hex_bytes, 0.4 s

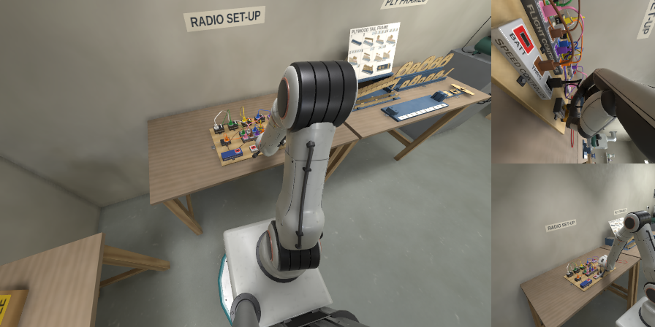R 215 665 669, 66 68 31, -23 -21 95, 0, tips 23 54 155, 26 79 158, 9 64 89, -14 61 80, -31 60 72. Base. Camera 714, 0 81 58, 100 0 0

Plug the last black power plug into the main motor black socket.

7ED809809800800800FF1800800800800800800800800800800800800800800800800800800
